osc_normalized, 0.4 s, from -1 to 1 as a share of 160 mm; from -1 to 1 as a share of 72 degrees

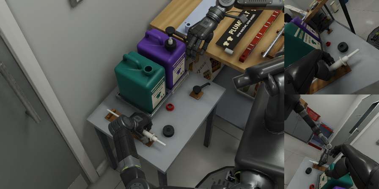R 371 -291 363, 10 46 -88, 34 82 46, 50, tips 15 15 124, 24 79 126, 6 79 125, -9 41 66, -22 40 59. L 512 -49 51, 2 0 -100, 23 97 0, 16, tips 16 -31 125, 24 -63 125, 6 -62 125, -10 -43 56, -22 -42 51. Base. Camera 127 541 1397, 29 -47 -83, -91 -41 -8

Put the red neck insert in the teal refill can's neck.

[0.000, 0.000, 0.000, 0.000, 0.000, 0.000, -0.04, 0.000, 0.000, 0.000, 0.000, 0.000, 0.000, 0.000, 0.000, 0.000, 0.000, 0.000, 0.000, 0.000, 0.000, 0.000, -0.009, 0.001, -0.091, -0.004, -0.009, -0.007, 0.97, 0.000, 0.000, 0.000, 0.000, 0.000, 0.000, 0.000, 0.000, 0.000, 0.000, 0.000, 0.000, 0.000, 0.000, 0.000, 0.000, 0.000, 0.000]
